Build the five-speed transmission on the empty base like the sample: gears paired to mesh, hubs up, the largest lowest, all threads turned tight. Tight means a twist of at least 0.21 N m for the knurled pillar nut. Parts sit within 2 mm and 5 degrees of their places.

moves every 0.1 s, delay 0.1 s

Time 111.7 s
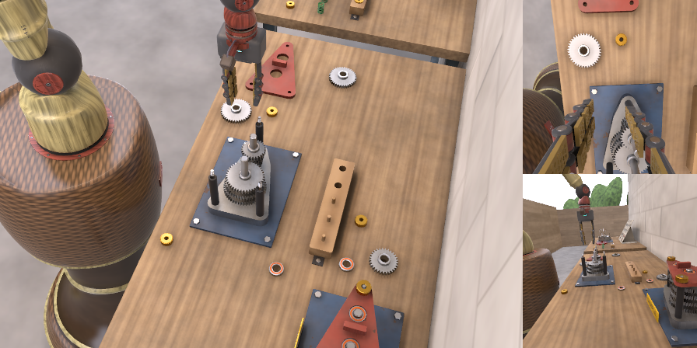C554 R487749491500600498596499472043e419603474

R489532542
R490537539
R491542531
R493545523502500500500
R495542513
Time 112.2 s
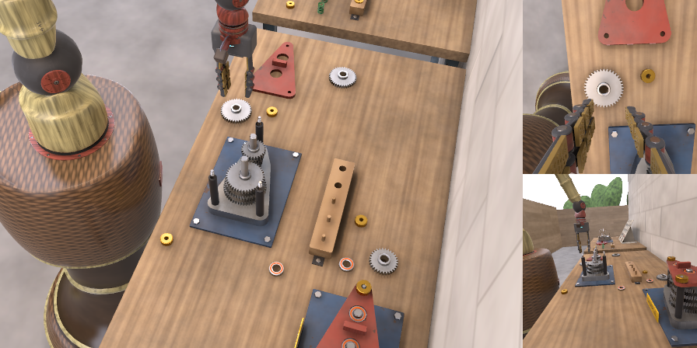C554 R483767512500600498596499472043e431610487

R498535505
R498525500
R498516499
R499507499
hold
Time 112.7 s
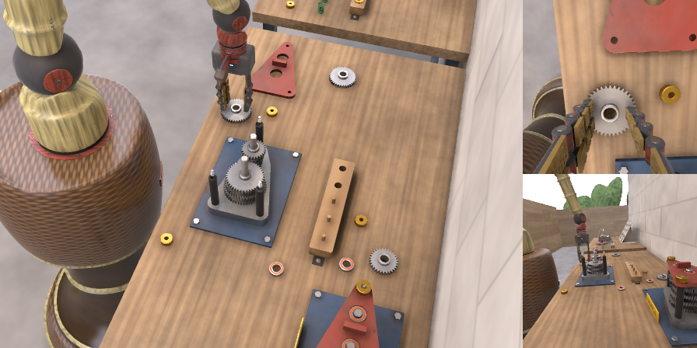C554 R482784516500600500596500472043e442620494

hold
hold
R499499499500500500472
hold
R500499499
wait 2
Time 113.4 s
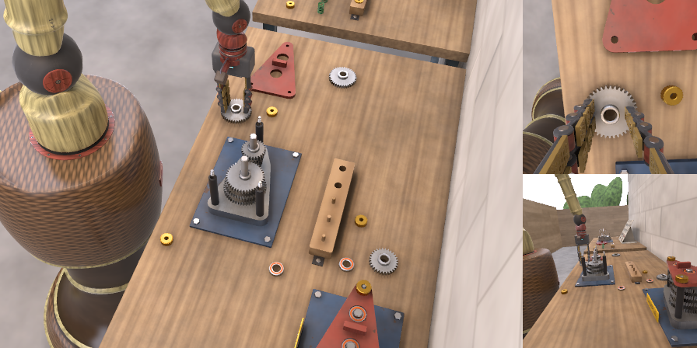C554 R482785516500600500596500472038e443620495

hold
hold
hold
hold
hold
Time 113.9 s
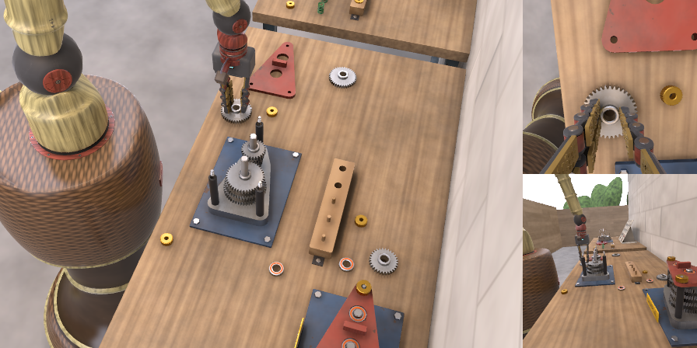C554 R482785516500600500596500472026e443620495

hold
R498498498
hold
hold
R499498499
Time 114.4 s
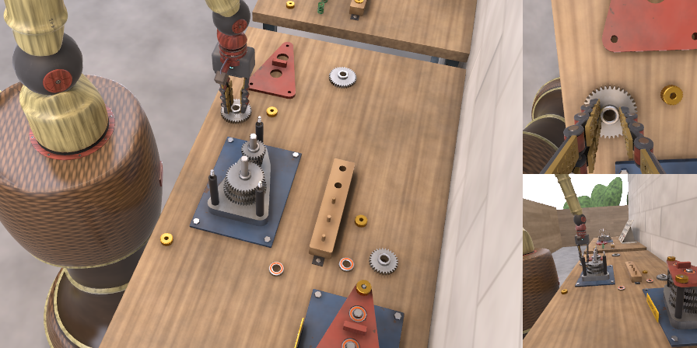C554 R482785515500600500596500472025e443620494

hold
R499497499
R499490499
R499480498
R500465494
R500453489500499500500
R502447481
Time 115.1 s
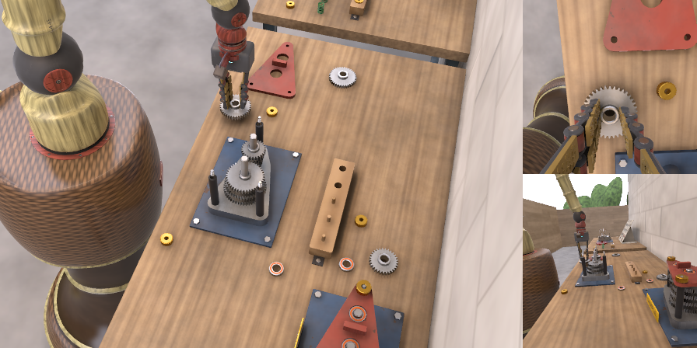C554 R481778514500600500596500472025e438616491

R502450472
R503455464500499500500
R505459459
R505464455
R505469452499499501500
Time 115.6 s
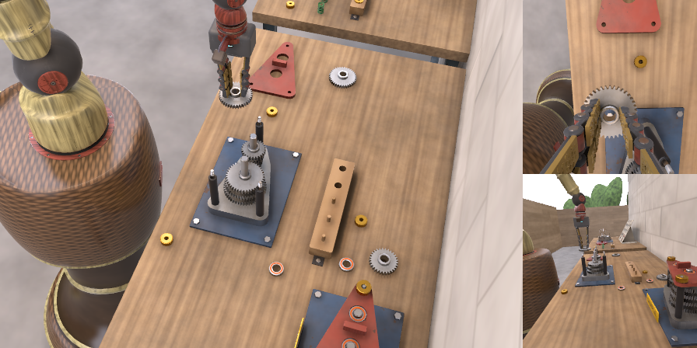C554 R483754500501600501597500474025e420604477

R505473449
R505476447499499500500
R505479445
R505482445
R506488445498499500500
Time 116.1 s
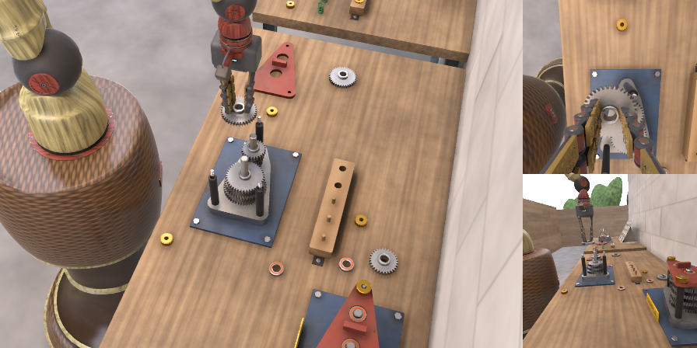C554 R486742474500600502597501475025e410600469

R505496447
R504508458
R503518472
R501519486499499499500
R500513494
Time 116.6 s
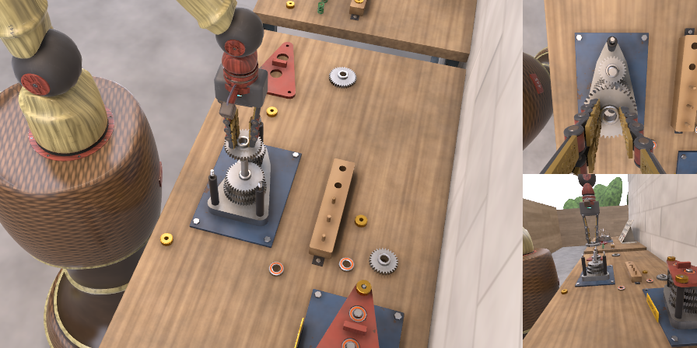C554 R489743452499600501597501476025e415601464

R498506498
hold
R499498500
hold
hold
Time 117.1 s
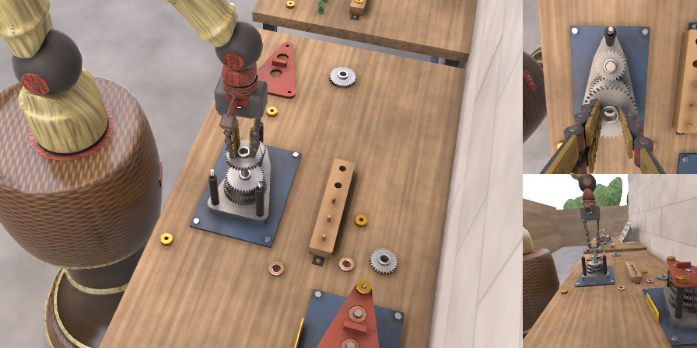C554 R489747451500600500597500477025e417602464

hold
R499499500
R499502500
R499503500
R500504499
R499504499
